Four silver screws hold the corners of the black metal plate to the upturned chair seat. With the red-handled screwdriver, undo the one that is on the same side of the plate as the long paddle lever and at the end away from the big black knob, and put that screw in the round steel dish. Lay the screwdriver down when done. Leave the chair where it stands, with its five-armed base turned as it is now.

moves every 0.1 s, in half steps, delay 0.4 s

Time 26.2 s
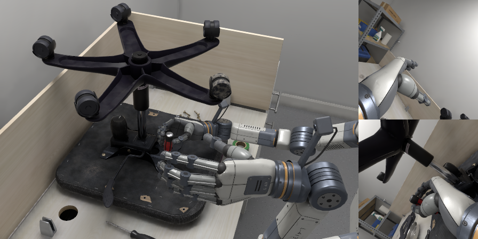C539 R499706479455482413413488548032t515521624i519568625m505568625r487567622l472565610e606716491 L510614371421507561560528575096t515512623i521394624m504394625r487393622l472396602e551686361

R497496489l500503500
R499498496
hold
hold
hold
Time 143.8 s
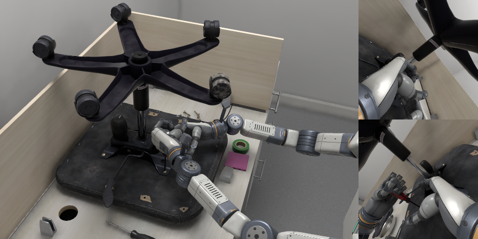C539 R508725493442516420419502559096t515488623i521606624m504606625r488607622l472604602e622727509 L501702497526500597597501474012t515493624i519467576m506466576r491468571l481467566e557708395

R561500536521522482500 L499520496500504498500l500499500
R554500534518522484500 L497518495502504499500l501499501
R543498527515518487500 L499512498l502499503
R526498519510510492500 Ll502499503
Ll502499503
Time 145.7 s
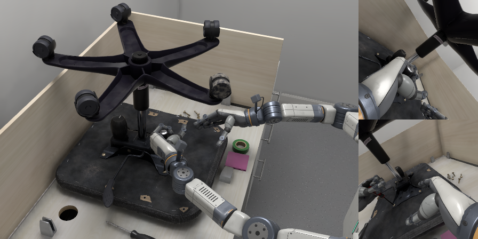C539 R532726507430550448440500580096t515488623i521606624m504606625r488607622l472604602e647712522 L501707496531500595595501469012t515493624i519467576m506466576r491468571l480467565e558708398

Ll500498501
Ll499498500
Ll499498499
Ll499499498
Ll499500498
Ll500501498
Ll502502498
Ll504502498
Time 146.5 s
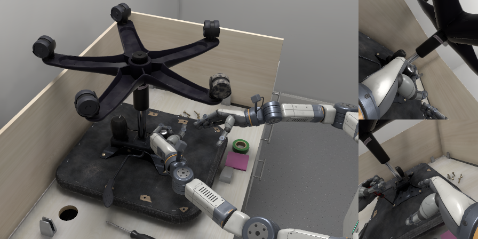C539 R532726507430550448440500580096t515488623i521606624m504606625r488607622l472604602e647712522 L501707496531500595595501469012t515493624i519467576m506466576r491468572l480466567e558708398

Ll504502498
Ll504501499
Ll503499501
Ll501497502
Ll500496502
Ll498496501
Ll498497501
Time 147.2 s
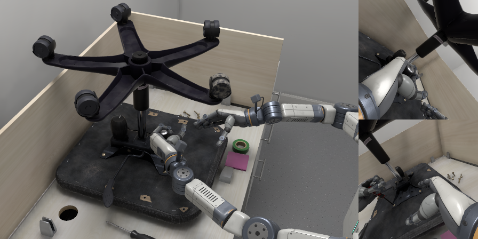C539 R532726507430550448440500580096t515488623i521606624m504606625r488607622l472604602e647712522 L501707496531499595595501469012t515493624i519467576m506466576r491468572l482469565e558708398

hold
Ll500501500
Ll502503499
Ll503503499
Ll504503498
Ll504502497
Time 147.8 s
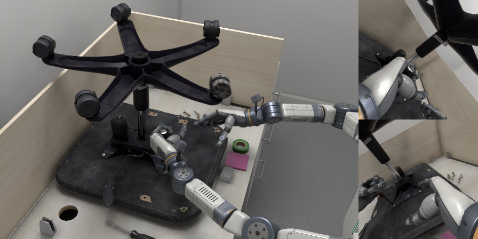C539 R532726507430550448440500580096t515488623i521606624m504606625r488607622l472604602e647712522 L501707496531500595595501469012t515493624i519467576m506466576r491468572l479465567e558708398

Ll504501497
Ll503499498
Ll501497500
Ll499496501
Ll498496501
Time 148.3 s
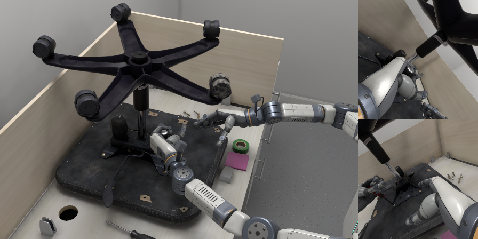C539 R532726507430550448440500580096t515488623i521606624m504606625r488607622l472604602e647712522 L501707496531499595595501469012t515493624i519467576m506466576r491468571l482470565e558708398

Ll498497502
hold
Ll500500501
Ll502502500
Ll504503499
Ll504503499
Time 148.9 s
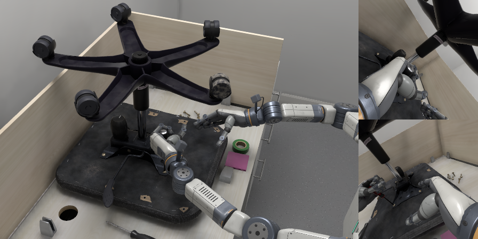C539 R532726507430550448440500580096t515488623i521606624m504606625r488607622l472604602e647712522 L501707496531499595595501469012t515493624i519467576m506466576r491468571l480466567e558708398

Ll504502497
Ll504501497
Ll503499497
Ll501497499
Ll499496501
Ll498497501
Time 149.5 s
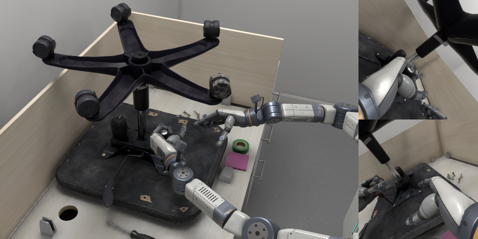C539 R532726507430550448440500580096t515488623i521606624m504606625r488607622l472604602e647712522 L501707496531500595595501469012t515493624i519467576m506466576r492468571l482469565e558708398

Ll498497502
hold
Ll500499501
Ll502501500
Ll504503499
hold
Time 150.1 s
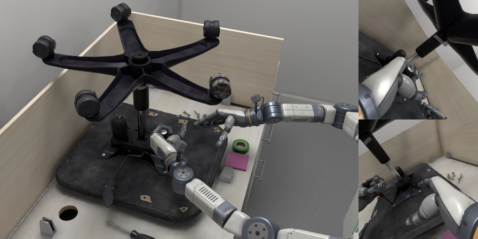C539 R532726507430550448440500580096t515488623i521606624m504606625r488607622l472604602e647712522 L501707496531500595595501469012t515493624i519467576m506466576r491468571l479465567e558708398

Ll505503498
Ll504501497
Ll503500497
Ll500498498
Ll499497500
Ll498497501
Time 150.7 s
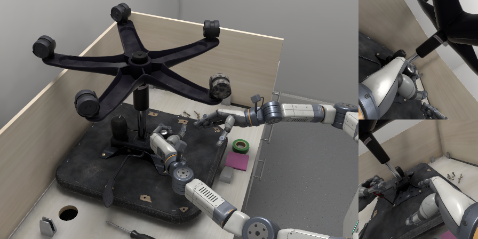C539 R532726507430550448440500580096t515488623i521606624m504606625r488607622l472604602e647712522 L501707496531500595595501469012t515493624i519467576m506466576r491468572l482469566e558708398

Ll498497502
Ll498497502
Ll500498502
Ll502500500
Ll504503499
hold
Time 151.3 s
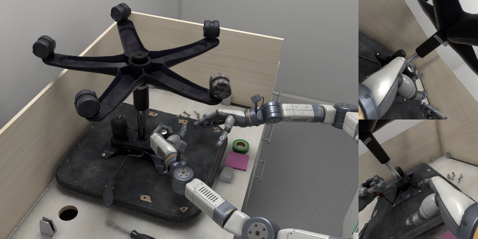C539 R532726507430550448440500580096t515488623i521606624m504606625r488607622l472604602e647712522 L501707496531500595595501469012t515493624i519467576m506466576r491468571l479466567e558708398

Ll505503499
Ll505502497
Ll504501496
Ll501499496
Ll499498499
Ll498497501
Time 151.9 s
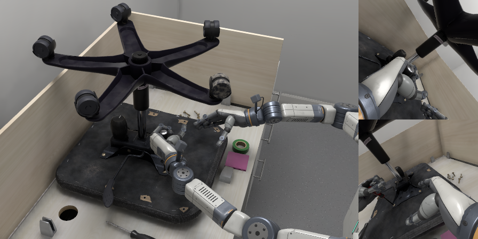C539 R532726507430550448440500580096t515488623i521606624m504606625r488607622l472604602e647712522 L501707496531500595595501469012t515493624i519467576m506466576r491468572l482468567e558708398

Ll498497501
Ll498496502
Ll499497502
Ll501498502
Ll503501501
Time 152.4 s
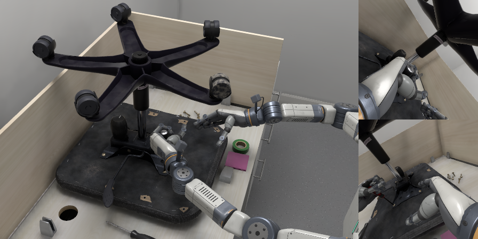C539 R532726507430550448440500580096t515488623i521606624m504606625r488607622l472604602e647712522 L501707496531499595595501469012t515493624i519467576m506466576r491468571l480468565e558708398

Ll504503499
Ll504503499
Ll505503498
Ll504502497
Ll502501496
Ll500499497
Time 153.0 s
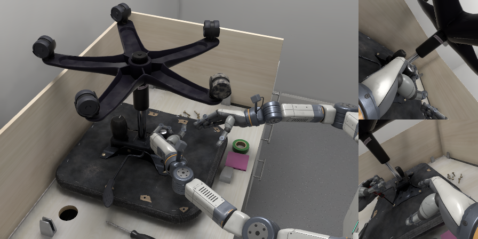C539 R532726507430550448440500580096t515488623i521606624m504606625r488607622l472604602e647712522 L501707496531500595595501469012t515493624i519467576m506466576r491468572l481467567e558708398

Ll498497500
hold
Ll498496502
Ll499496502
Ll500497502
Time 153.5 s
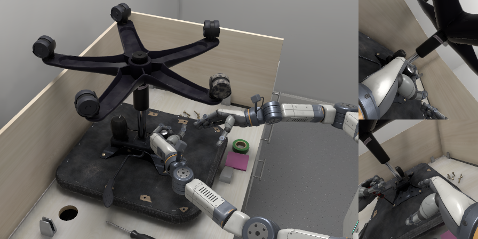C539 R532726507430550448440500580096t515488623i521606624m504606625r488607622l472604602e647712522 L501707496531499595595501469012t515493624i519467576m506466576r491468571l481469564e558708398

Lt500495500i500499496m500500494r500500493l502500493
Lt500480500l502501493
Lt499475499i500499496m500500494r500500494
Lt500473497i500498497m500498496r499498496
Lt503471491i500498497m500498497
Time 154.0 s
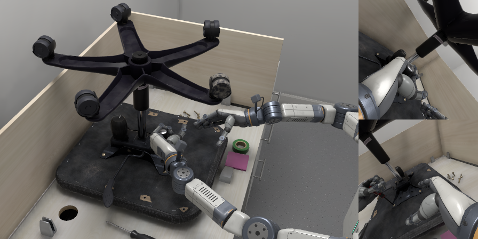C539 R532726507430550448440500580096t515488623i521606624m504606625r488607622l472604602e647712522 L501707496531500595595501469012t515493624i519466576m506466576r491468571l480465567e558708398

Lt505471488i500498497m500498497r499498497
Lt506473486i501498497m500498497r500498497
Lt506476484i501498497m500498497
Lt506478483i500498497m500498496r500498497
Lt506480484i500499496r499498497
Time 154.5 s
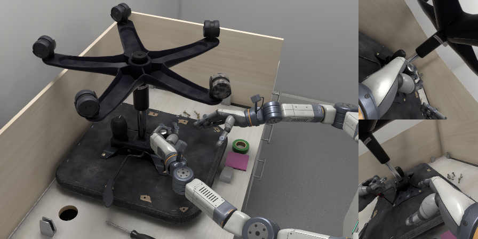C539 R532726507430550448440500580096t515488623i521606624m504606625r488607622l472604602e647712522 L501707496531499595595501469000t517451617i519463569m506464568r491467563l480466563e558708398

Lt506481485i499500494m500499496
Lt506482486i499500494m499499495r498498497
hold
hold
Lt500482485i500501495m501497498r500497498
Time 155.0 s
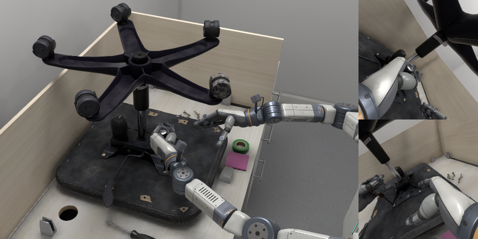C539 R532726507430550448440500580096t515488623i521606624m504606625r488607622l472604602e647712522 L501707496531499595595501469000t520436608i521457568m505463566r490466561l480466562e558708398

Li500500494m501496499
Lt502488491r501497498l499500495
Lt505486490i500500495m501496499
hold
Lt504485489m500497498r499497498
Li499500494m500498496r498497498
Li499500495m499499495
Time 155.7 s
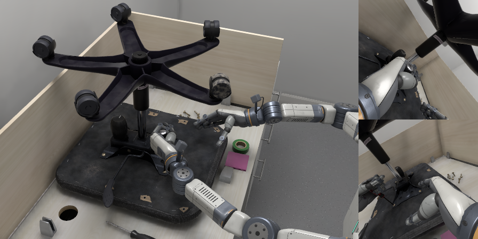C539 R532726507430550448440500580096t515488623i521606624m504606625r488607622l472604602e647712522 L501707496532499595595501468000t518435608i521456567m506462567r491465561l479467560e558708398

Lm499499494r498498498
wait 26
L498504500
L498510500
L498514500
L499520498
L499526498
L497530497
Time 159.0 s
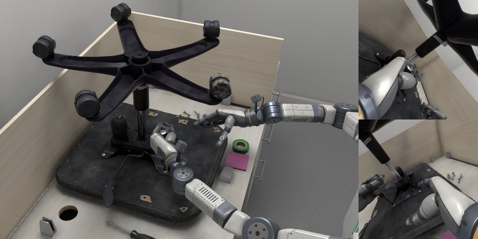C539 R532726507430550448440500580096t515488623i521606624m504606625r488607622l472604602e647712522 L501707496531499595595501469000t518435608i521455568m505462567r489465561l478467559e558708398

L497532497
hold
hold
hold
hold
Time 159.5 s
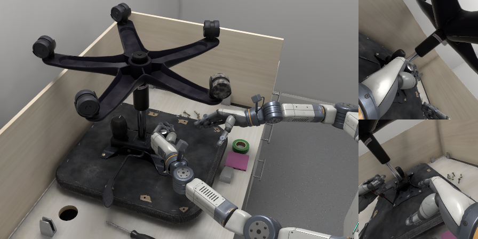C539 R532725507430550448440499580096t515488623i521606624m504606625r488607622l472604602e647712522 L501707497532501595595502468000t518435608i521455567m505462567r489465561l479467559e559708399

L496530493503498495500
hold
hold
hold
hold
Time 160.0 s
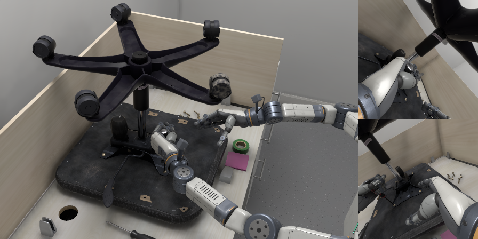C539 R532725507430550448440499580096t515488623i521606624m504606625r488607622l472604602e647712521 L501707497532502595595502468000t518435608i521455567m505462567r489465561l479467559e559707399

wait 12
L496532493
L494534492503496495500
L491536494503490495500
L487536493503482495500
L483538494503472495500
L481538493503466495500
L480536491503464495500
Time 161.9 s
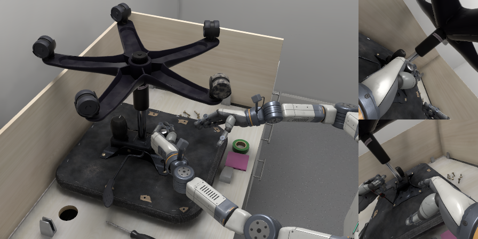C539 R532725507430550448440499580096t515488623i521606624m504606625r488607622l472604602e647712522 L501707497529502596596502471000t518435608i521455567m505462566r489466561l479467559e559708399

L482536491505464495500t500485488i500504498m500497498r501496500
L484534490507462498500t499484488r501495502
L486532488504462499500t500485488m501497498r501495503
L486532488504462499500t502485488m501498497
L482530487505462497500t503485488m501498496r498495503
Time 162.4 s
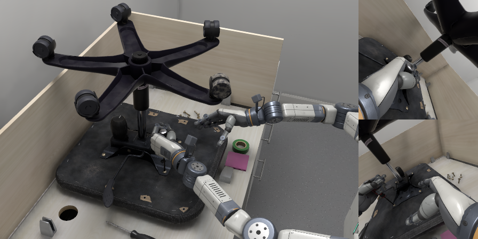C539 R532725507430550448440499580096t515488623i521606624m504606625r488607622l472604602e647712522 L496708498504503600600501496000t518434608i521455567m505462566r491468560l480468558e556707395

L484528488505462497500t502485488m501499495r497497499
L484528488504466499500
L490528489504478499500i499501495m499498497r499500493
Lt500484488i499500495m498497498r500500493
Lt499484487m497497498r501499493
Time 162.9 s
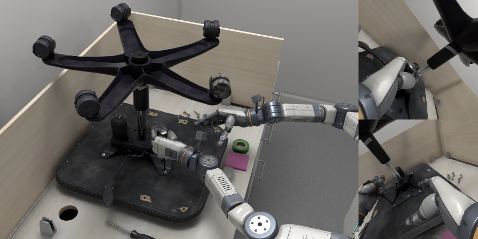C539 R532725507430550448440499580096t515488623i521606624m504606625r488607622l472604602e647712522 L492709497476503597597501524000t517435608i521456568m506461566r491464565l480468560e557706397

Li499500495r501499493
Lt499484487m499498497r502499493
Lm501498496
hold
hold
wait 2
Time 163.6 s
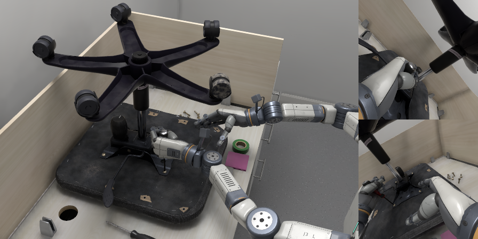C539 R532725507430550448440499580096t515488623i521606624m504606625r488607622l472604602e647712522 L490709497466502594594501534000t516435609i520456568m504461566r491465561l479467559e560707401

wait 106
Lt508490493i501501495m502499497r498498498l500498498
Lt509486489i501500495m503498496l501497498
Lt509485489i502500495r497497498
Lt506485488m502498495r498498497l502497497
Lt505485488i500500494r498498496l501498496
Lt502485488i498500494m500499495r499499495l501499495
Lm498498495r500499494l500499495
hold
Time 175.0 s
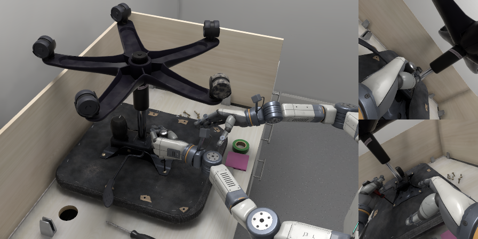C539 R532725507430550448440499580096t515488623i521606624m504606625r488607622l472604602e647712522 L490710496466503594594501534000t521436610i522457568m507461565r490465563l480466560e560707401

hold
hold
hold
hold
L493528488502484499500
L487532485502470499500
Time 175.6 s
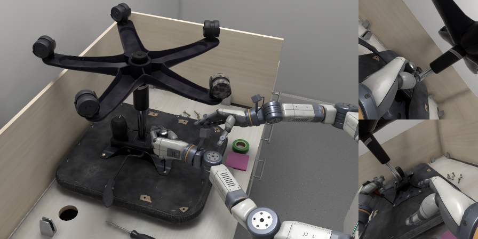C539 R532725507430550448440499580096t515488623i521606624m504606625r488607622l472604602e647712522 L490710496466502594594501534000t519436609i521457568m505461565r490465561l480467559e560707402

L485534484503464497500t501484488i500501496m500498499r500497498l499498498
L484538482503462497500t499484487i500500495m500496499l499498499
L482542481503460497500i499500494m501496500r501497499l499497500
L488538483504470499500t500484487m501496500r500497499l499497499
Li498500494m500496500r500497498
Lt502484488i498500494m500496499r499498497l500499496
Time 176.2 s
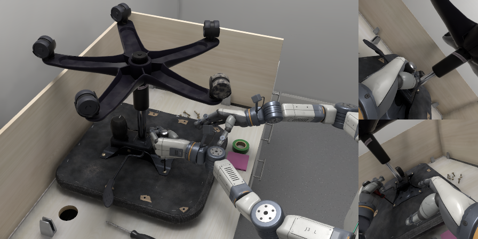C539 R532725507430550448440499580096t515488623i521606624m504606625r488607622l472604602e647712522 L488710495451503587587501549000t518436609i521457568m505462565r490465561l479467558e563707407

Lt503485489i499500495m499497499r498498496l501499494
L501522494
Lt503485489i501501496m500500498r499498498l499499496
Li502501495m500500497r500497497l499500495
Li502500495m500499496
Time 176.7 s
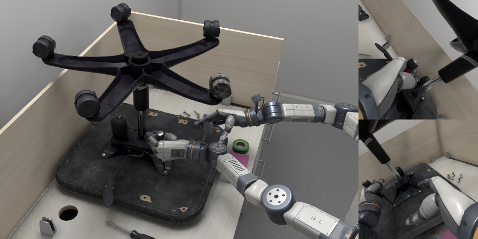C539 R532725507430550448440499580096t515488623i521606624m504606625r488607622l472604602e647712522 L485712493438503578578501562000t517436609i520457567m506460565r491463560l479464558e571704418

Lm500499495
Ll499499494
Li499500494l500499494
hold
hold
hold
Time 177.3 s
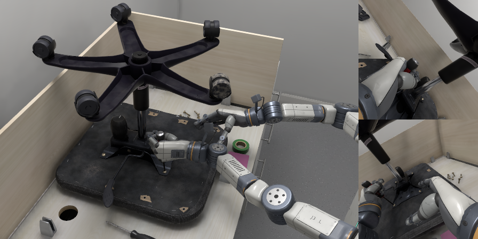C539 R532725507430550448440499580096t515488623i521606624m504606625r488607622l472604602e647712522 L485712493437502578578501563000t518436609i522457567m506461564r491463559l479464557e571704418

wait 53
L502520499503502497500
L504514499503506497500
L506512501503514497500
L509510504502522499500i499502496m500499500r499499499l499498498
L513508507502530499500i499501496m500498500r499498498
L514508510501534496500i499500495m500497499
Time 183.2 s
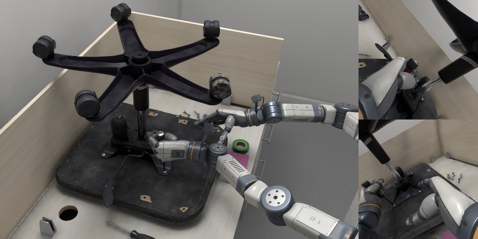C539 R532726507430550448440500580096t515488623i521606624m504606625r488607622l472604602e647712522 L485712493439502579579501561000t518436609i521457567m506461564r491463559l479464557e569705415

L495502497500490500500r499498497l500499494
L491502494i500500495r499498496l501499494
Li500500495m499498497r499498496
Lr500498497l501499495
L500502498
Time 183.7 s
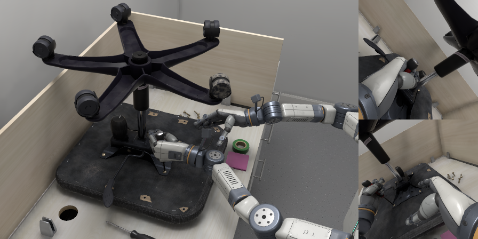C539 R532726507430550448440500580096t515488623i521606624m504606625r488607622l472604602e647712522 L487712494449501586586501551000t517435609i521456567m505460565r490463560l478464558e565708409

hold
hold
hold
hold
hold
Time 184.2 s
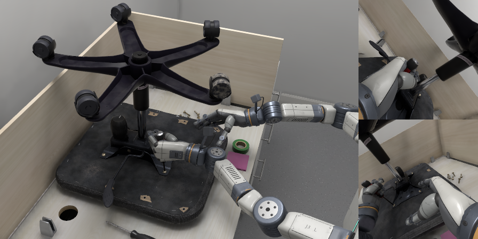C539 R532726507430550448440500580096t515488623i521606624m504606625r488607622l472604602e647712522 L486711494446500584584502554000t517435609i521456567m505460564r490464559l479464556e566708411

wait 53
Lt501510507i500501503m500500506r500500506l501500505
Lt501518510i500501504m500500507r500500507l501500506
Lt502520510i500501504m501499507r500500507l501499506
Lt501527510i500501504m501499507r500500506l500499506
Lt500526507i500501503m501500505r500502503
Lt499523505i500502503m500503502r500503501l501501503
Lt498520502i499502502m499504500r500504500l502503501
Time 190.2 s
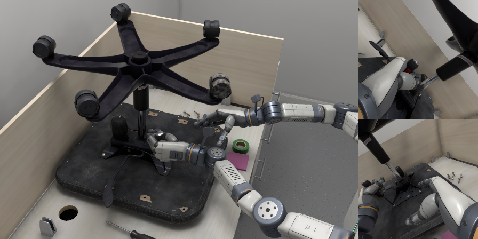C539 R532726507430550448440500580096t515488623i521606624m504606625r488607622l472604602e647712522 L486711494446500584584502554000t518447616i521458571m505461570r490464564l479465561e566708410

Lt498517500i499503501m499504500r500503501
Lt498516500i500502501m500503502r500503502l502502501
Lt498515499i500502501m500502502r500502503
Lr500501502l501501500
Lt499506499
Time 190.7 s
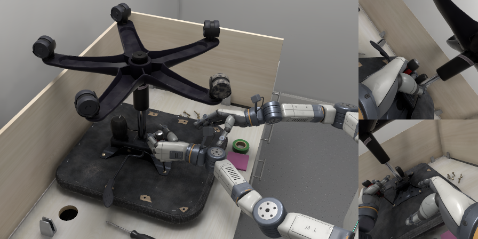C539 R532726507430550448440500580096t515488623i521606624m504606625r488607622l472604602e647712522 L486712494445501584584501555004t518481625i520460575m505463575r491467569l480466566e566708410

hold
Ll501500500
hold
hold
hold
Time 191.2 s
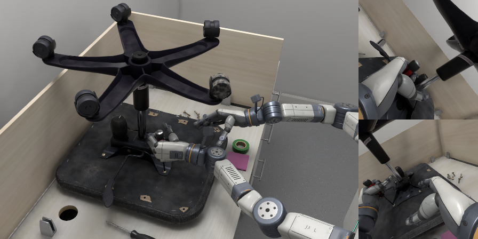C539 R532726507430550448440500580096t515488623i521606624m504606625r488607622l472604602e647712522 L486712494445501584584501554019t515499624i520462576m505466577r491470571l480468567e566708410

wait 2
L509496506502512499500
L517490514502528499500t500501500
L521486513502546499500e458494434
L526484512500560500500t500501500
L527486507500568500500t500499500
L530488505500568500500t500499500i500502501r500500501
L527492500498560500500i500503501m501500501r500499501l501500501
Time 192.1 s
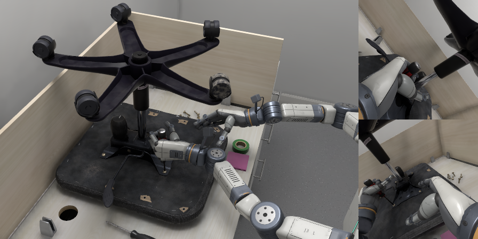C539 R532726507430550448440500580096t515488623i521606624m504606625r488607622l472604602e647712522 L489710496458500591591500542020t515500624i520463576m505466577r491470572l480468567e561708403

L521498497498550500500t500501500i500504501r500499501
L515500497500536500500i500503501
L513500499500524500500t500501500
L508500500500514500500t500499500
Lt500499500
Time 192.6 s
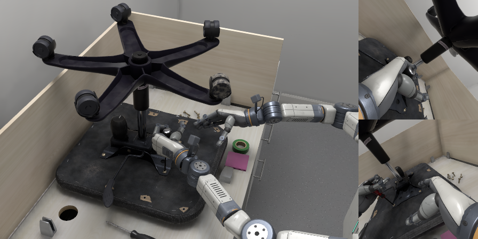C539 R532726507430550448440500580096t515488623i521606624m504606625r488607622l472604602e647712521 L498707498509500600600500491019t515499624i520464577m505466577r491470572l480468567e556708393

hold
hold
hold
hold
hold
